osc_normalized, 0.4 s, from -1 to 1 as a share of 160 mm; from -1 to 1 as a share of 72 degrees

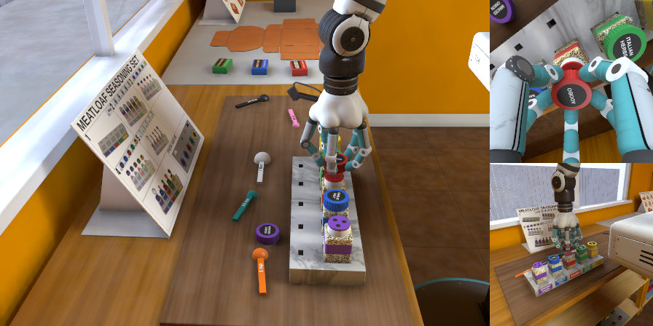R 454 115 158, 0 -1 -100, -100 -6 0, 40, tips 0 -27 145, 26 -9 145, 17 23 146, -17 23 146, -26 -8 146. Base. Camera 539 927 660, 10 -84 -53, -100 -9 -4

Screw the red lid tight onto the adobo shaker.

[0.005, -0.007, -0.006, 0.000, 0.000, 0.000, 0.69, 0.000, 0.000, 0.000, 0.000, 0.000, 0.000, 0.000, 0.000, 0.000, 0.000, 0.000, 0.000, 0.000, 0.000, 0.000, 0.000, 0.000, 0.000]
